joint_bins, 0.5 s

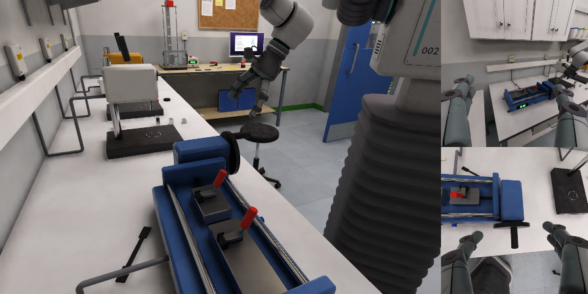R joints 36 127 -57 144 -117 61 -5, 234 -509 1126, 22 -44 -87, -70 -69 17, 105, tips 0 -62 146, 12 55 149, -12 64 147. L joints 12 39 -5 123 -79 52 -135, 442 97 1350, 38 -92 -7, -93 -38 -4, 126, tips 0 75 145, 12 -74 147, -12 -74 147. Torso joints 426. Camera 888 -318 1316, -83 -33 -44, -38 93 3

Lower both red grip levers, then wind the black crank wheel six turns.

128 128 128 128 128 128 128 255 128 122 128 128 132 128 128 132 128 128 128 128 128 128 128 128 255 128 128 128 128 128 128 128 128 128 128
